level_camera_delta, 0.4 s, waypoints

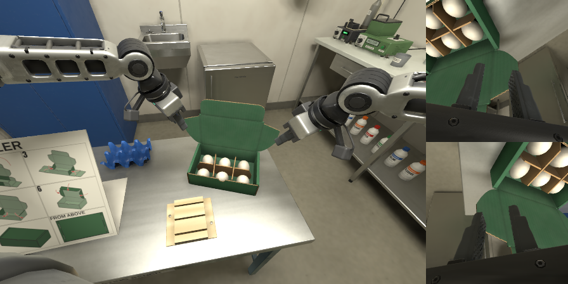R 199 327 343, -25 89 39, -87 -3 -49, 30. L -100 317 402, 24 94 25, -65 -4 76, 32. Base. Head 16 45. Camera 526, 0 71 71, 100 0 0

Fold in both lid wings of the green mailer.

R516501528504452502500 L502495531496550505500
